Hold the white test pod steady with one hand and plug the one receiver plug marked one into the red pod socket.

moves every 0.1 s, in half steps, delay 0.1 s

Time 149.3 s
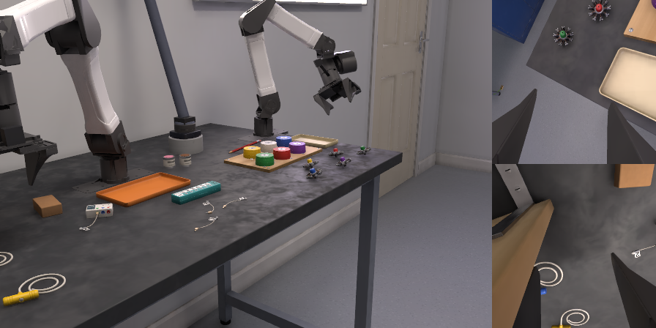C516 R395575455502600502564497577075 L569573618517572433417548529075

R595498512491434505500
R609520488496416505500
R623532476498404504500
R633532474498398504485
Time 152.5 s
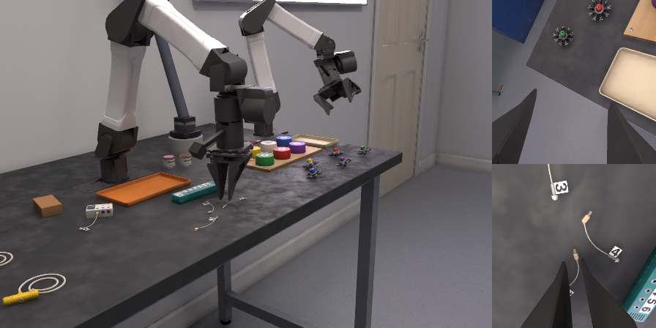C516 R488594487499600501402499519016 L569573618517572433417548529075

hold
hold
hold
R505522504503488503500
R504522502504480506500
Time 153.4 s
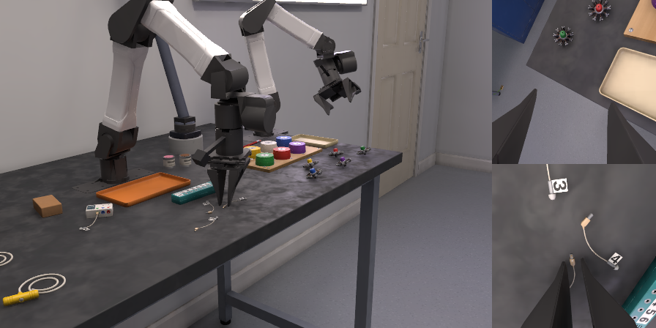C516 R488598487496600502401496513016 L569573618517572433417548529075

hold
hold
R504508500502494501497 L497506497506500507500
R505500498500492500494 L494510493514504513500
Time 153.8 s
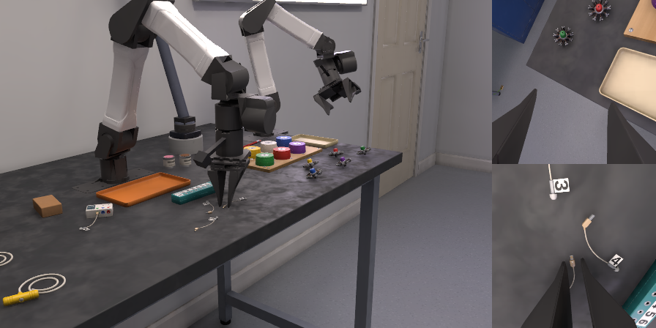C516 R488598487496600503401495512015 L569573618517572433417547530075

R505498498501494498500 L490514483520508515500
L487516470525516517500
L483516462529520514500
R504498500500496500490 L481516457529524513500
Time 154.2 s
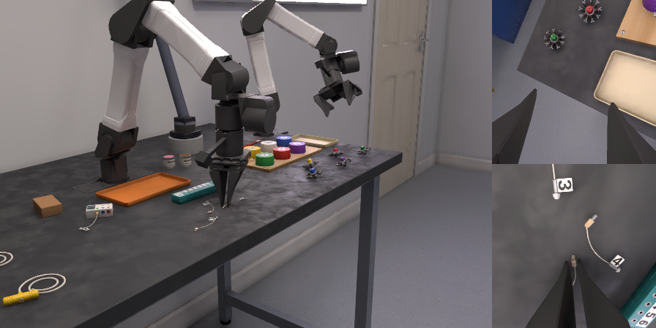C516 R488598487496600502401496510010 L567574615510576436418542538075

L476516455529524513500
L473514456530526511488
L470512457531524509500
R501496498 L469512456532526507481
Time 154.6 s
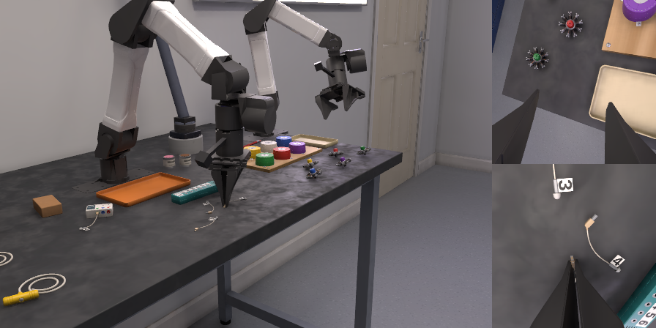C516 R488598487496600502401496510004 L563576607498583444424535555063

R491480505503498503500 L467512460533524505500
R483458510503502508500 L464512461533524503488
R479432513503514508500 L464512463534524501500
R486408513499534502500 L462510462533526499488
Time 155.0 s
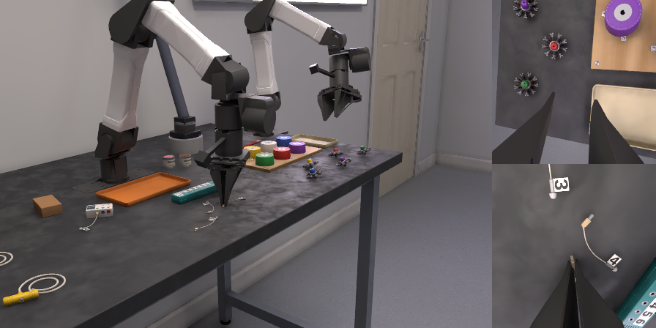C516 R487597488494600504401493510004 L558577600490589455433527570040

R495400522492560494500 L462510462533526499500
R501406538487584490500 L461510464532526496488
R504434571487600490500 L459510468533526494500
R504466597491612492500 L457510469532526492500
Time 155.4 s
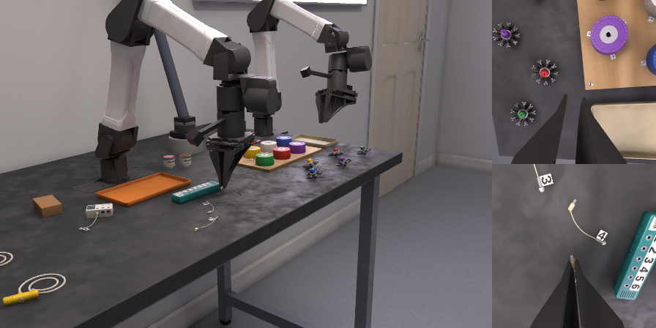C516 R487587490496600502405496531004 L551578592485594468446520582016

R503482616492620492500 L456508470531524489500
R501488626494626493500 L455508472531524489500
R498488632494630493500 L453508471530524487500
R500490639495632491500 L453508471528526486500
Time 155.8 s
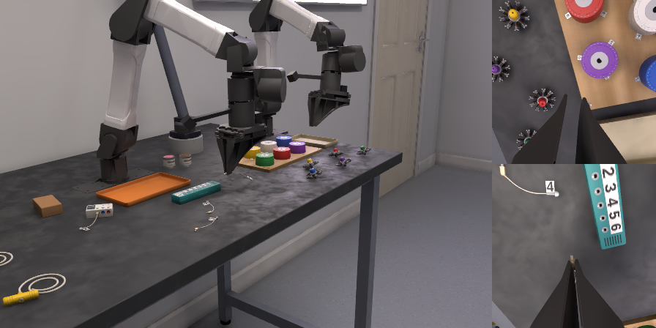C516 R489586507498600501428498570004 L544578587486597480461513591016

R503492640496628490500 L451506473527526483500
R510496641495622487500 L450504474527526483500
R517514629497604488500 L451502477526526480500
R520536611496582490500 L450502479524526480500
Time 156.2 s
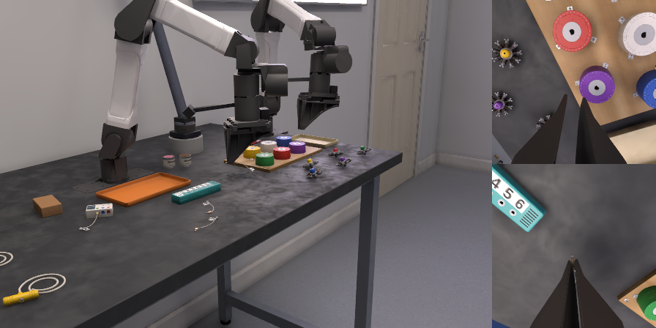C516 R489585527499600501471499596004 L535579581490599491477507597016

R515554578497558492500 L450502479521526481500
R504568547494538498500 L450502481519524482500
R493570521495524502500 L458502482514520487500
R487564505495514507500 L469502487511514489500
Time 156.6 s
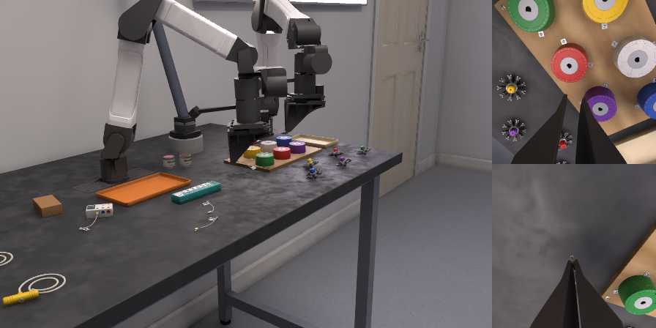C516 R490590540502600501495499600004 L527579577498600498493501600016

R489548500 L483502493
L494500498507502494500
L500500500
R503518497496504500500
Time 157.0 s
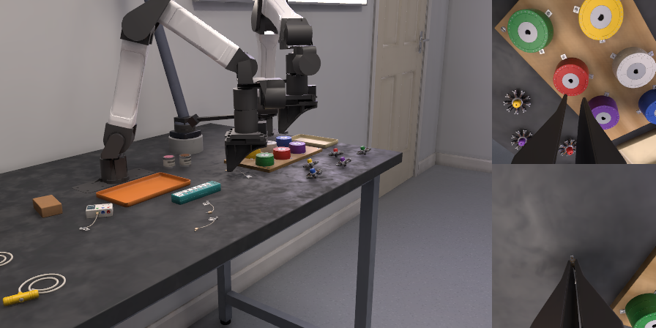C516 R488595540500600500498500600004 L523579575500600500498500600016

hold
hold
R503522493496500500500
R507526488496498500500
R506532485496496500500
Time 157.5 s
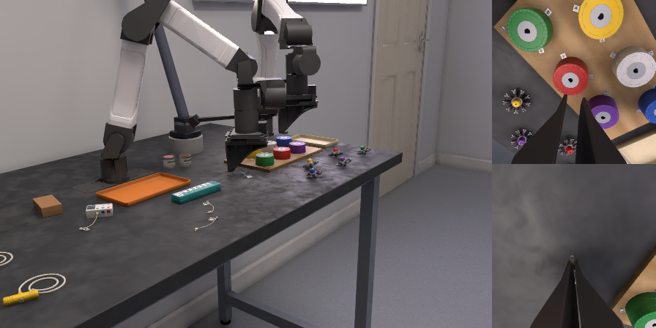C516 R488595540500600500498500600004 L523579575500600500498500600016

R503538484
R497538486495496502500
R491534485496498505511
R487528486495498507500
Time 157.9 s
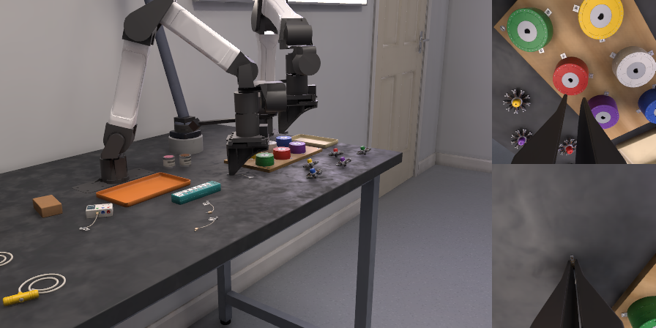C516 R489597540501600500498500600004 L523579575500600500498500600016

R482520486496498509500
R483502480492498508500
R486480481493498506500
R481458488497498507500
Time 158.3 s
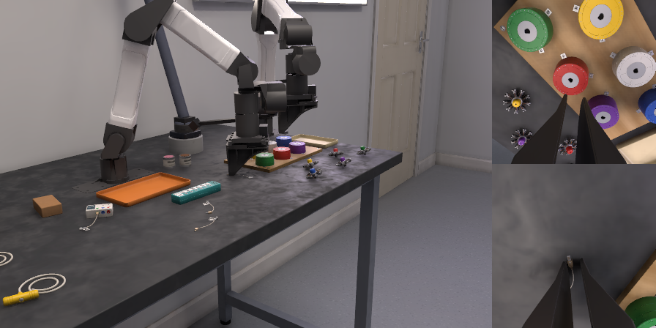C516 R489597540501600502498498600014 L523579575500600500498500600016

R480436491501498509500
R494414484503502499500
R513400469504506484500
R513410434503518473500 L499500502505498498500
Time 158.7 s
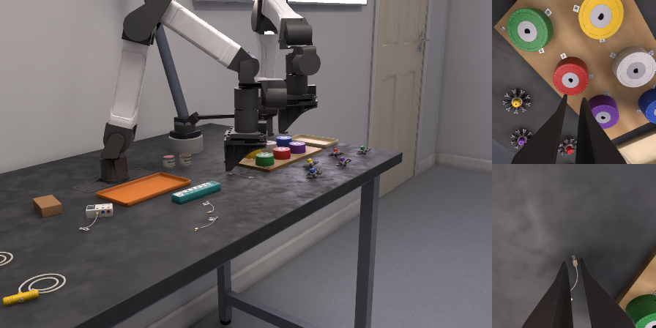C516 R487593539497600502499498600015 L523579575500600500498500600016

R503428397503532467514 L497500501507496499500
R477448366501544466500 L490498493508492501500
R449464348501552468517 L479498478508490501500
R423476348498554469500 L462498451507490503500
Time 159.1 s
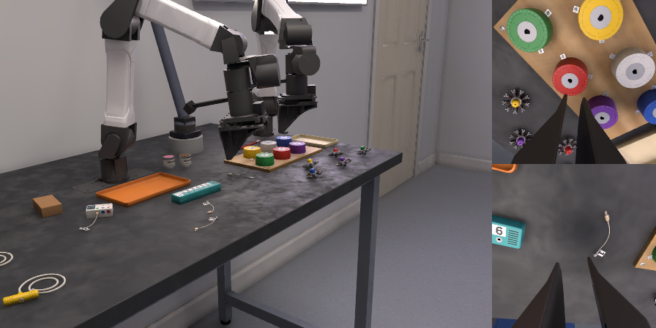C516 R488582524512599500518497598040 L523579575500600501497499600016

R415478353494556467513 L443500424
R405480362489556465500 L425504405505492504500
R394482370483558464514 L411508397
R380486384477558466500 L403514402
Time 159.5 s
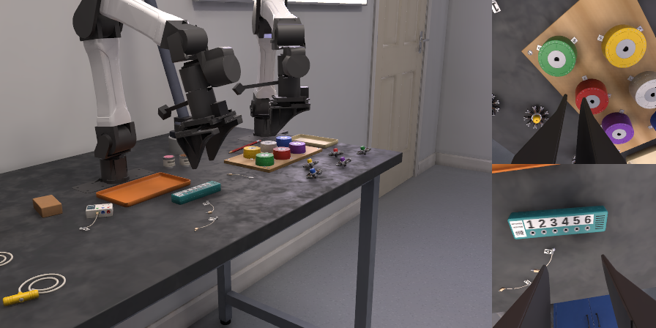C516 R475580503521597493547497588056 L517578566500600502496498600016

R367490398474560469500 L395520410
R355492412471562472500 L388526415507492503500
R347494426464564476500 L385532418505494504500
R343500440460564481500 L389538418498498506500
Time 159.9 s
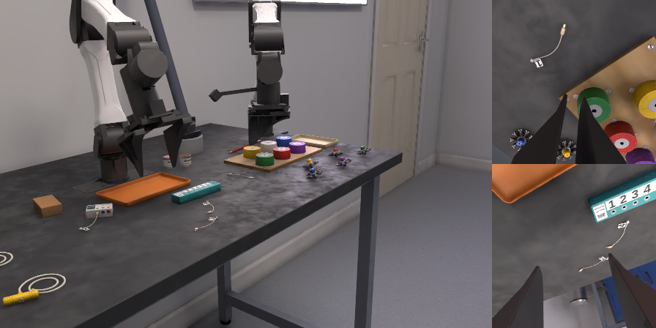C516 R450578485527592470578498562070 L502580548500600500496500600016

R348508455461562485500 L400548423491500505500
R375522473467552490500 L430564455498500504500
R406534486475538494500 L458576482504498502500
R449532493484520497500 L477572497506496502500
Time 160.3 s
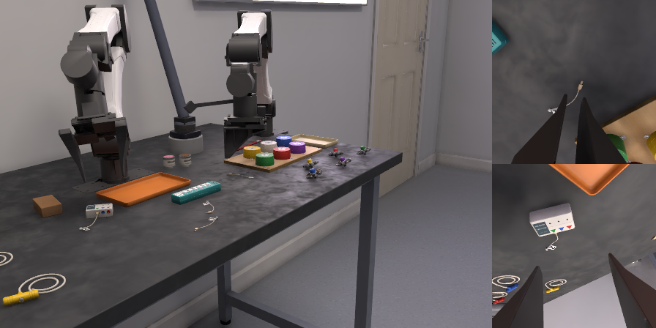C516 R428579480517585450595500533070 L489585540499600499498501600016

R480522491488506497500 L490562504507496503500
L494550508
L494538504506498502500
hold
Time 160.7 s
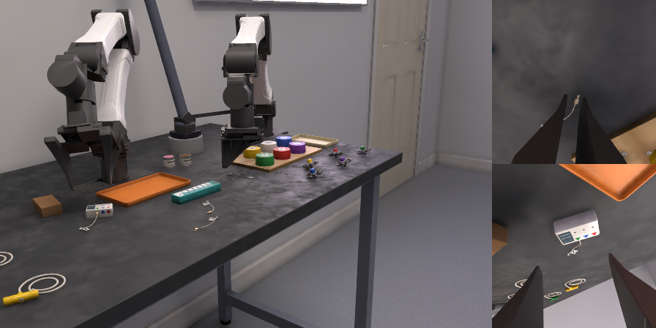C516 R421583480512583445598501522070 L487592541499600501498499600016

hold
R496492483485494509500 L507510488492506499500
R492490473477492518500 L521496481484514496500
R499508471475488522500 L530498485481518494500
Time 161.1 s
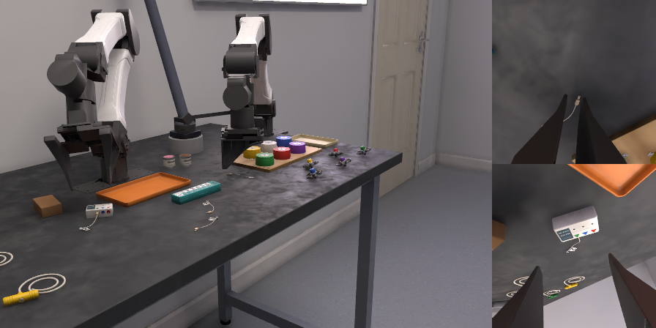C516 R421583479512582444597501523070 L488592540499600500498500600016

R504532476480486522500 L535498495482520492500
R505554487491490516500 L537494500
R501560494498494510500 L532486501487510495500
R496546494 L523480492
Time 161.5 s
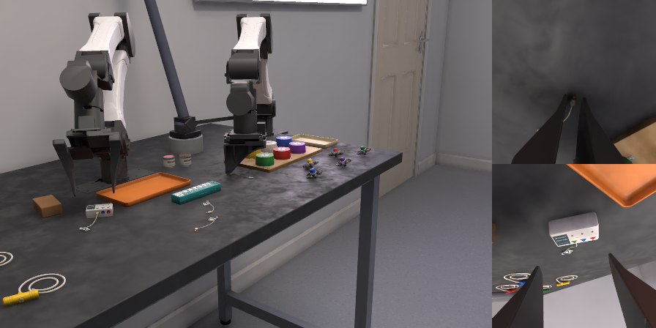C516 R423587478511579440595509529070 L491596542501600499505501600016

R493528491498500506500 L515478489
hold
hold
R495506491
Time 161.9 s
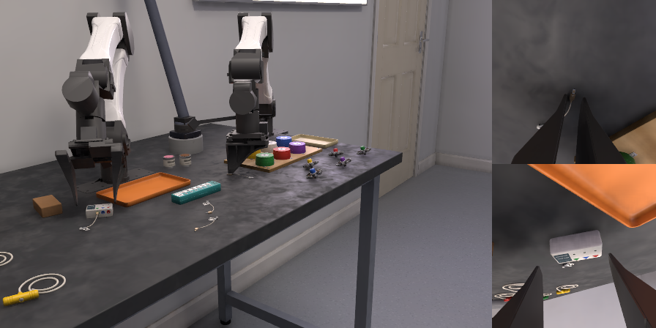C516 R423591478510580440595509529070 L492596543501600498507502600016

hold
R495506496 L511482489491500496500
R497500492496502505500 L512498492496492494500
R496494490494506504500 L512516492501482492500
R499494487497506503500 L513526495505480493500
R502498486500506504500 L512532498507484494500
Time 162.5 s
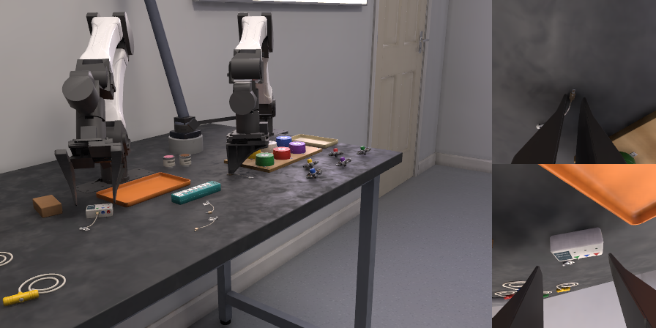C516 R423591477510579440595510529070 L492596542502600498506502600016

R504500486503504503500 L511532500
R504500486
R501492483499504502500
R500486480 L509524499504494495500
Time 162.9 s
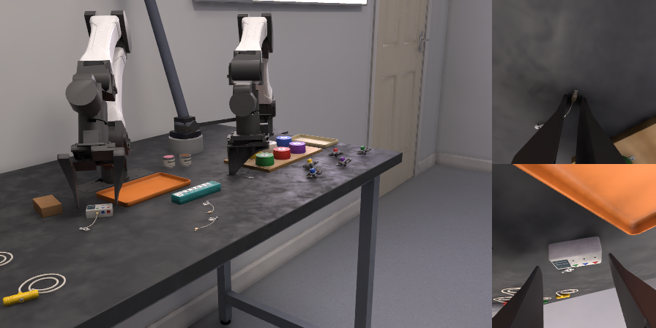C516 R423593478508581442595511529070 L492597542502600499501501600016

hold
hold
R508484492497502497500
R513482501502500494500
R514484504505498493500
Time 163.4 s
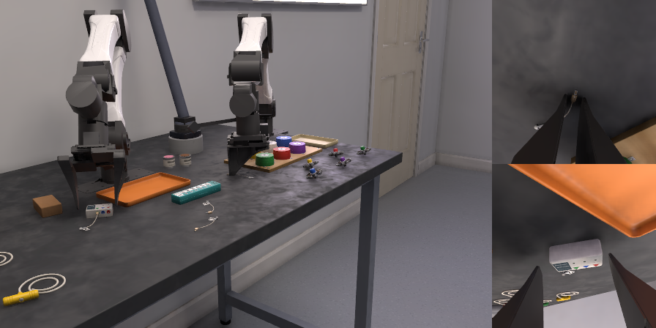C516 R423593478508582443595511529070 L492597542502600499501501600016

R514484502
R513488501507500494500
R512494503
R512496503507500494500
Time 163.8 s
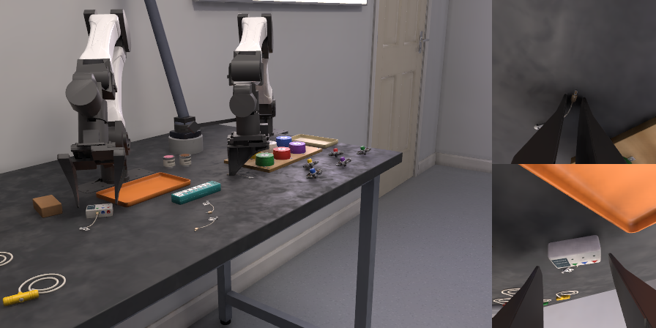C516 R424592478509582444595510529070 L492597542502600499501501600016

hold
hold
hold
hold
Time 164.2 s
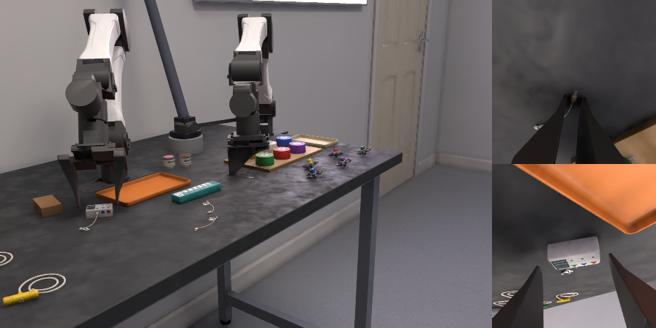C516 R424593478509583445595509529070 L492597542502600499501501600016

R508498501513500499500
R502508505532504507500
R497516507545506512500
R494516508543508516500
hold
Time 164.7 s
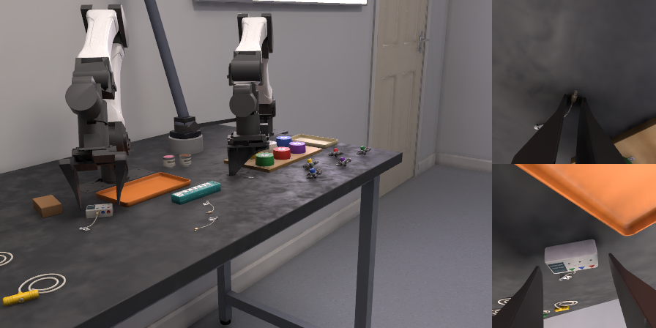C516 R425594478508588454595507530070 L492597542502600499501501600016

R489504515
hold
hold
R495494502505504504485 L504508495501492498497
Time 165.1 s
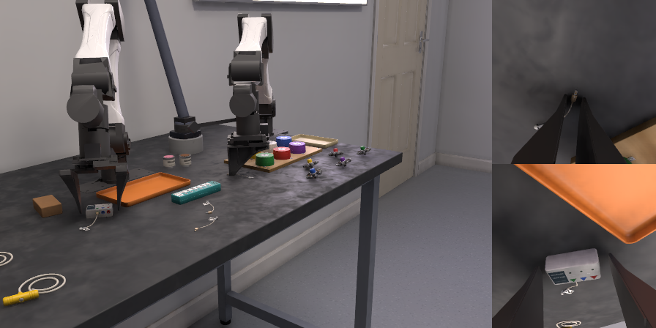C516 R424596479503593464595508530070 L492597542502600499500501600016

R496494498503504503472 L501496492498490499494
L499494491497492501500
hold
L501494492
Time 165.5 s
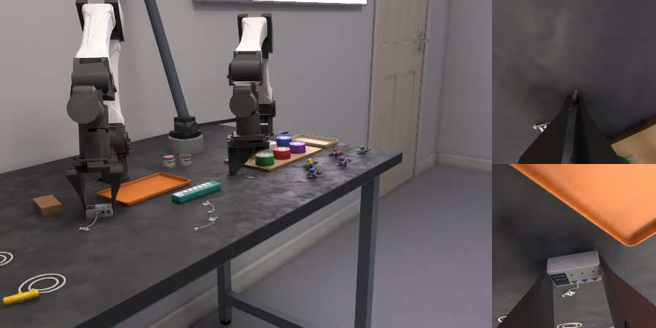C516 R424596480503593465595509530050 L492597542502600500499500600009

L501494492496496500491
R496494498503504503490
hold
R497494503
